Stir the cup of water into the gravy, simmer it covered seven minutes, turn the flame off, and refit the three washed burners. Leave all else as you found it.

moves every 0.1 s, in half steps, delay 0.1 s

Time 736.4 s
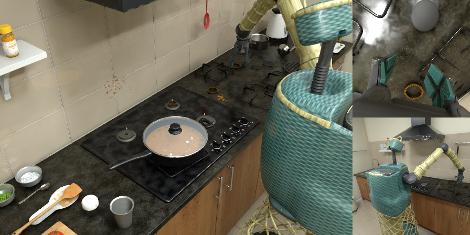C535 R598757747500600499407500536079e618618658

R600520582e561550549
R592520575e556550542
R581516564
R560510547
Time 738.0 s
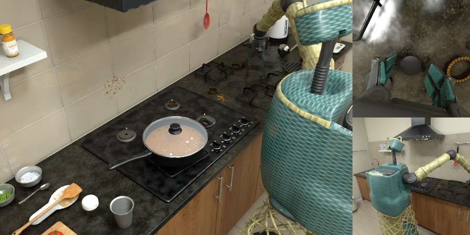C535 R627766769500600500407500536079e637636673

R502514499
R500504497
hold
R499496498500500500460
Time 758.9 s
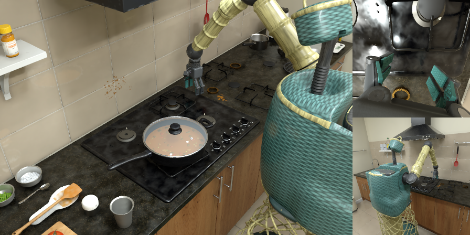C535 R524758681500600500443500582090e578608624

R597522562500456500500
R585518553502460499500
R572516543502466499500
R550512532502476499500
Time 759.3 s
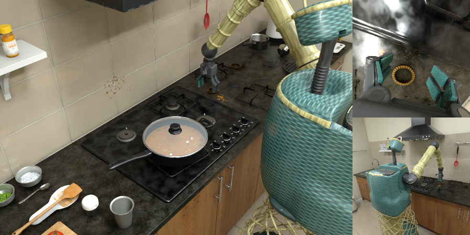C535 R542762692500600500422500562090e594610639

R533506523500486500500e533506525
R516502510500494500500e518504514
Re505500503
hold
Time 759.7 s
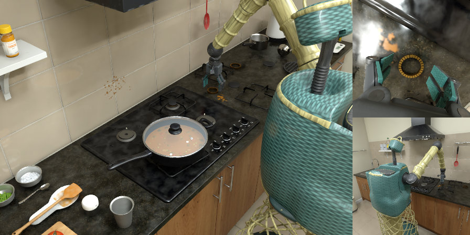C535 R551764698500600500414500552090e602611645

hold
hold
hold
hold
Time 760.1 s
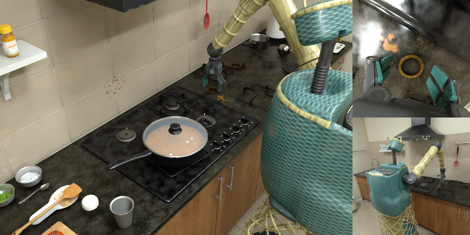C535 R550764697500600500415500552090e602611645

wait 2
R502508503
R502518506
R501522504
R501520502
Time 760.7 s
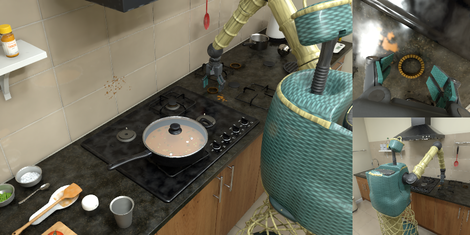C535 R551766698500600500415500552090e601612646

R502512499
hold
R499498498
R499498498500500500460
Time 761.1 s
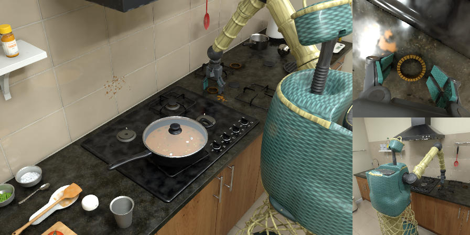C535 R551769698500600500415500552090e600614647

R499498498500500500460
R500500500500500500460
R500500500500500500460
R500500500500500500490
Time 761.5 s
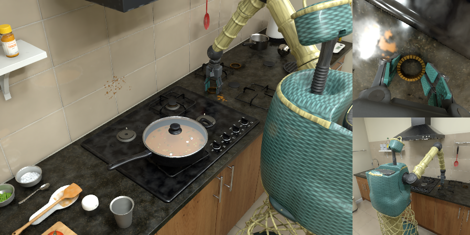C535 R551769698500600500415500552063e600614647

R500500500500500500490
R499500498500500500490
hold
hold
R502500499
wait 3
R496482498
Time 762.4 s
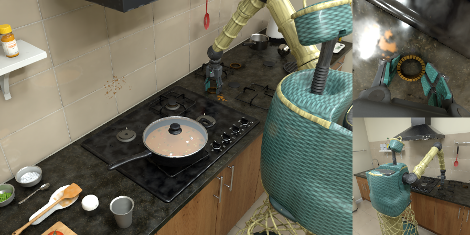C535 R551769698500600500415500552063e600614647

R490462490
R464452467502498499500e491470466
R437454443502496499500
R415454424499496498500
